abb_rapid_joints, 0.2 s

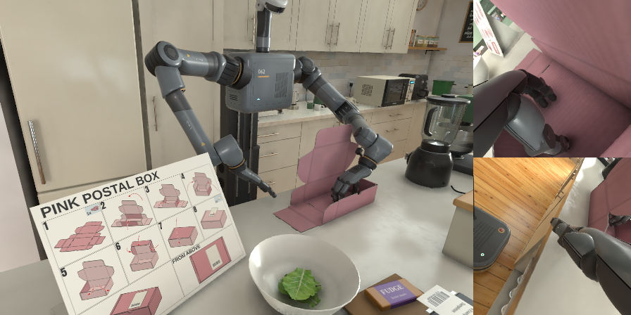R joints 69 95 -123 112 -41 25 77, 347 -297 945, -1 -14 -99, 14 98 -14, 28, tips 60 103 74, 33 141 99, 6 153 101, -22 144 97. L joints 40 33 -49 85 83 -70 -63, 527 38 934, 2 -1 -100, 24 97 -1, 60, tips 17 -9 123, 27 -85 125, 6 -85 124, -16 -85 121. Torso joints 814. Base. Camera 1090 -870 1448, -76 55 -35, 57 82 2
T_ROB_R: MoveAbsJ [69.2,95.3,-122.5,111.9,-40.6,25.3,76.7], vmax, fine, tool0;
T_ROB_R: g_MoveTo 27.5;
T_ROB_R: Set_thumb [59.8,102.7,73.8];
T_ROB_R: Set_index [33.0,140.5,99.5];
T_ROB_R: Set_middle [5.6,152.9,101.3];
T_ROB_R: Set_ring [-21.9,144.0,97.0];
T_ROB_L: MoveAbsJ [39.7,32.5,-48.7,85.4,83.1,-69.6,-63.1], vmax, fine, tool0;
T_ROB_L: g_MoveTo 60.1;
T_ROB_L: Set_thumb [16.8,-8.7,123.3];
T_ROB_L: Set_index [27.1,-85.4,124.6];
T_ROB_L: Set_middle [5.6,-85.1,124.5];
T_ROB_L: Set_ring [-16.0,-85.1,120.9];
Set_torso [813.9];
Set_base [0.0,0.0,0.0];

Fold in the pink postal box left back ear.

T_ROB_R: MoveAbsJ [69.9,92.1,-122.5,111.0,-41.1,24.1,79.6], vmax, fine, tool0;
T_ROB_R: g_MoveTo 26.9;
T_ROB_R: Set_thumb [58.0,103.6,73.8];
T_ROB_R: Set_index [33.0,143.2,95.8];
T_ROB_R: Set_middle [5.6,153.0,101.2];
T_ROB_R: Set_ring [-21.9,143.9,97.6];
T_ROB_L: MoveAbsJ [39.7,31.6,-48.9,83.2,83.9,-69.4,-64.9], vmax, fine, tool0;
T_ROB_L: g_MoveTo 44.7;
T_ROB_L: Set_thumb [15.7,-14.7,123.2];
T_ROB_L: Set_index [26.9,-85.1,124.6];
T_ROB_L: Set_middle [5.6,-85.9,124.7];
T_ROB_L: Set_ring [-16.2,-84.9,120.9];
